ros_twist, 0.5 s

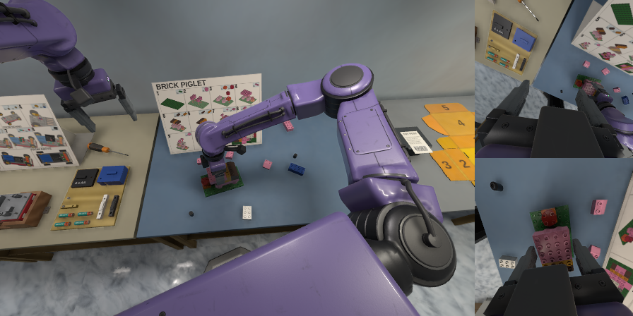R 444 -83 86, 0 0 -100, 100 -8 0, 73. L 560 145 339, 0 0 -100, 0 -100 0, 94. Base. Camera 115 -27 695, 50 -21 -84, -38 -92 0

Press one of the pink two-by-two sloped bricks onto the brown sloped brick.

right_twist: {linear: {x: 0.086, y: 0.029, z: 0.047}, angular: {x: -0.01, y: 0.00, z: 1.01}}
right_gripper: {position: 0.073}
left_twist: {linear: {x: 0.000, y: 0.000, z: 0.000}, angular: {x: 0.00, y: 0.00, z: 0.00}}
left_gripper: {position: 0.094}
cmd_vel: {linear: {x: 0.000, y: 0.000}, angular: {z: 0.000}}
